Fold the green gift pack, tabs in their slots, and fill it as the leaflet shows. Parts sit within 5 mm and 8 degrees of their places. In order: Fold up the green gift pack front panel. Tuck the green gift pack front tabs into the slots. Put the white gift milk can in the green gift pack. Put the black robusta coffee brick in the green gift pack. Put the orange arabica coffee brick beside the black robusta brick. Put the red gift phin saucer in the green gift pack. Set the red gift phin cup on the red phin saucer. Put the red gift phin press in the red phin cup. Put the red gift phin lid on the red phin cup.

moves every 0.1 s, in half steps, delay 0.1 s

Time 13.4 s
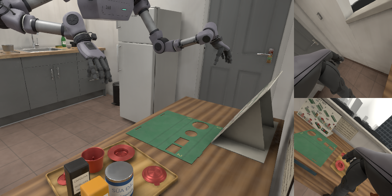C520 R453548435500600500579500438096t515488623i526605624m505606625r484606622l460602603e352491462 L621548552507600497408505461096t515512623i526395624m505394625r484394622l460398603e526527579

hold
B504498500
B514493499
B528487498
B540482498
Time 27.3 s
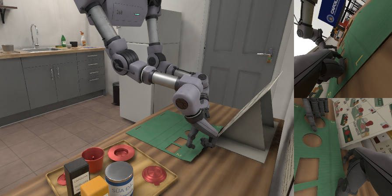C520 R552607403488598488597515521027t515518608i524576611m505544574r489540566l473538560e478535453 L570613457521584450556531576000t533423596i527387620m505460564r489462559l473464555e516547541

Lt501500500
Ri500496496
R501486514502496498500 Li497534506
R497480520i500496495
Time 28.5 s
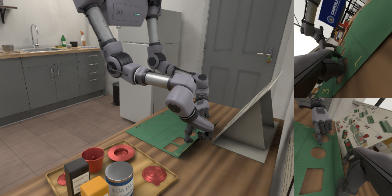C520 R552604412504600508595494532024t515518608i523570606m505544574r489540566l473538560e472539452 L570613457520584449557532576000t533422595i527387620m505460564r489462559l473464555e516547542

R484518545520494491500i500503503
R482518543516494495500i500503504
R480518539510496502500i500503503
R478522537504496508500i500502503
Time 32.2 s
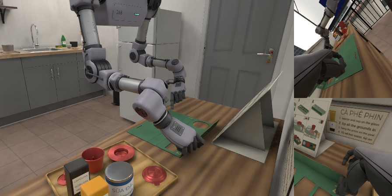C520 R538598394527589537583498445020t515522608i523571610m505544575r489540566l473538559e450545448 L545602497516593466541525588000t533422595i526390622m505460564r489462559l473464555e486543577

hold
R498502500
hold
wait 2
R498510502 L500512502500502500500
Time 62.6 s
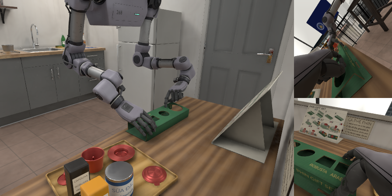C520 R498601436537589526578486439096t515494623i526606623m505614622r483613619l460602603e408539496 L540598488500594466571524567000t533422595i526393622m505460564r489462559l473464555e493547562

Rt500535501i500480504r500488503
Rt500533501i500481504m500484503r500491503 Li500499500
Rt499524502i501486503m500486502r500492502 L498504502i500498500
R498508502500500502500t499514502i501490503m500489502r500493502 L496506502
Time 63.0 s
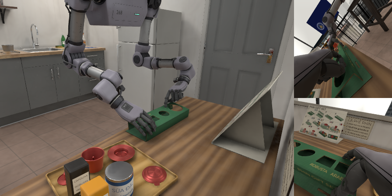C520 R497601437537589526578486439096t516496624i526606623m505615622r483614618l460602603e408539496 L540598488500594466571524567000t533422595i526391622m505460564r489462559l473464555e493547562

R498508502498500500500t499505501i502495502m500491502r500493502 L496506502i500498499
R498508502498500500500t499500500i502499501m499492502r500494502 L496506502i500501500
R498508502498500500500t499498500i502500500m499493502r500495502 L498506502i500500499
R498508504498500500500t499497499i502500499m499494501r500496502 L498506502i500499499
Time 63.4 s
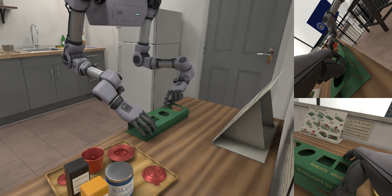C520 R497601437539589524578483439096t516492623i526608623m505616621r483614618l460602603e407539496 L539599489500594466570524567000t533422595i526390622m505460564r489462559l473464555e492547562

R498508504498500500500t499498499i501501499m500495501 Li500500499
Ri501501500m500494501r500495502
Rt499512503i501494502m500491502r500493502 Li500501500
Rt499528504i500485504m500486502r500491503 Li500500501
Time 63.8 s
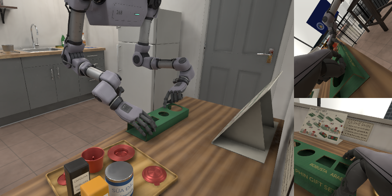C520 R498602437540589523577481439096t516487622i526609622m505615621r483613619l460602603e407539496 L539599489500594466571524567000t533422595i527389620m505460564r489462559l473464555e492547562

Rt500543502i500478504m500483502r500490503
Ri500479504r500491503 Li500501501
Ri500479504m500482502r500489503
Ri500480504m500481503r500488503
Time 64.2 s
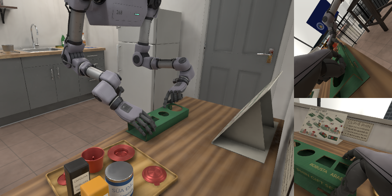C520 R497602437540589523577481439096t516496623i526606623m505615621r483613619l460602603e407539496 L539599489500594466571524567000t533422595i527389621m505460564r489462559l473464555e492547562

Rt499528502i500483504m500485503r500491503
R500500500500500500500t499519502i501488503m500488502r500492502 Li500502501
Rt499515502i501490503r500493502
Ri501491502r500492503
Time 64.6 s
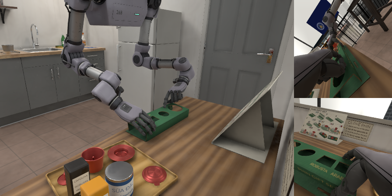C520 R497601437541589522577480440096t516495624i526605623m505615621r483614618l460602603e407539496 L539599489500594466570524567000t533422595i527389621m505460564r489462559l473464555e492547562

Ri501492502r500492503
R500500500500500500500i502492502r500491503
Rt498516502i502492502r500490503
Ri502493502r500490503
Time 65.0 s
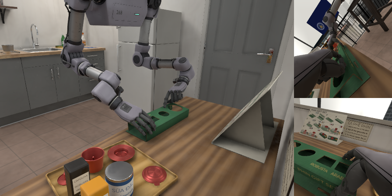C520 R497601437542588522577479440096t515495624i526603624m505615621r483614618l460602603e406539496 L539599489500594466570524567000t533422595i527389621m505460564r489462559l473464555e492547562

Ri502494502r500490503 Li500502500
Rt499514502i502495501m500489503r500491503 L498504500
Rt499506501i501498500m500495501r500496501
Rt500501500i500500499m500501500r500501500
Rt500499500i500501500l500501499 Li500503501
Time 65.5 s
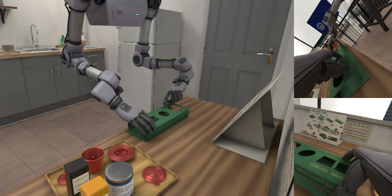C520 R497601437542588522577479440096t515494624i526603624m505614621r483614618l460602603e406538496 L539599489500594466570524567000t533422595i527389621m505460564r489462559l473464555e492547562

Rm500500499r500500499
Ri500501501m500500499r500500499l500502499 Li500503502
Rt500501500i500502500m500501498r500501498l499503498 Li500504502
Rt500498500i501505499m500505496r499505496l499505496 Li500503501
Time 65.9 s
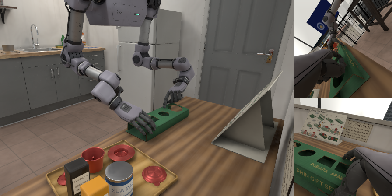C520 R497601437541588522577479440096t515489623i526605624m505617620r483616617l460603602e406539496 L539599489500594466570524567000t533422595i526390621m505460564r489462559l473464555e492547562

Rt500495499i500503499m500497502r500498501l500500499 Li500503501
Rt500496499m500495503r500498501
Ri500499500m500495503r500498501 Li500502501
Rt500505502i500496502m500499500r500498501l500501499
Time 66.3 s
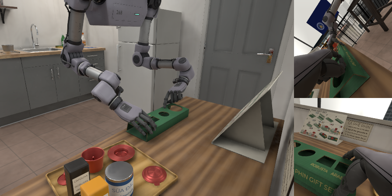C520 R497601437541588522577480440096t516485622i526609623m505617620r483617616l460602603e406539496 L539599489500594466570524567000t533422595i526390621m505460564r489462559l473464555e492547562

Rt500511503i500494502l500501500
hold
Rm500498500r500497501l500501500
Rt500506502m500497501r500496501
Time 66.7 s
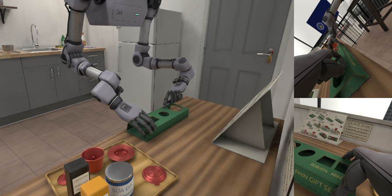C520 R497601437541588522577480440096t515488623i526606624m505617619r483617616l460602603e406539496 L539599489500594466571524567000t533422595i526390622m505460564r489462559l473464555e492547562

Rt500507502i500496501m500496501
Rt500508503i500495502r500497501 Li500501500
Rt500510503r500498501
Rt500511503i500495502
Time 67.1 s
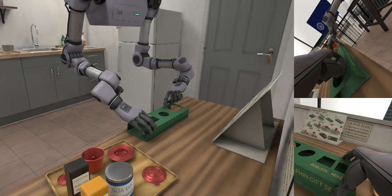C520 R497601437541588522577479440096t515488623i526605624m505616620r483616616l461600604e406539496 L539599489500594466571524567000t533422595i526390622m505460564r489462559l473464555e492547562

hold
Rt500508502i500497501m500497501r500496501
Rt500514503i500493502m500495501r500495502
Rt500515503i500493502
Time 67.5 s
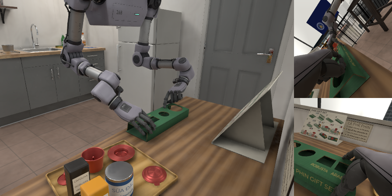C520 R497601437541588522577479440096t515489623i526605625m505616620r483617616l461600604e406539496 L539599489500594466570524567000t533422595i526390621m505460564r489462559l473464555e492547562

Rt500516503i500492502m500494501
Rt500516503i500493502m500494502r500495502
Rt500517503i500493502r500494502
Rt501517503i500493502m500494502r500494502
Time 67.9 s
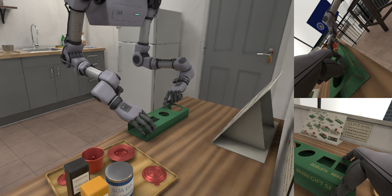C520 R497601437542588522577479440096t515492624i526602625m505614620r483616616l461600604e406538496 L539599489500594466570524567000t533422595i526390621m505460564r489462559l473464555e492547562

Rt501518503i500492502r500494502
Rt501519503i500492502m500493502
Rt501520503i500491502r500493502 L500502502i500501501
Rt501521503i500491502r500493503
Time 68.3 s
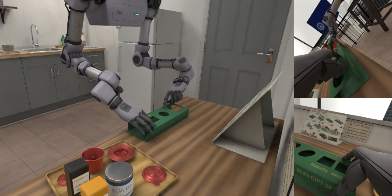C520 R497601437542588522577478440096t515493624i525601626m505614620r483616616l461600604e406538496 L539599489500594466570524567000t533422595i526390621m505460564r489462559l473464555e492547562

Rt501522503i500491502m500492502r500493503 Li500502501
Rt501524503i500491502m500493501r500495502
Rt500517503i500494502m500495501r500496501l500501500
Rt500504501i500499500m500499500r500499500
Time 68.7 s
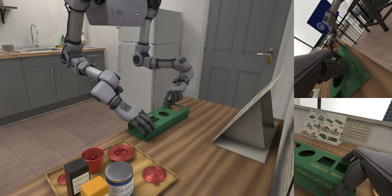C520 R497601437542588522577478440096t515494624i525600626m505613620r483616616l461600604e406538496 L539599489500594466570524567000t533422595i526390621m505460564r489462559l473464555e492547562

Rt500499500i500501500m500501500r500499500
Rt500499500i500501500r500500499
Ri500501499m500501499r500500499l500501500
Rt500502500m500501500r500498501
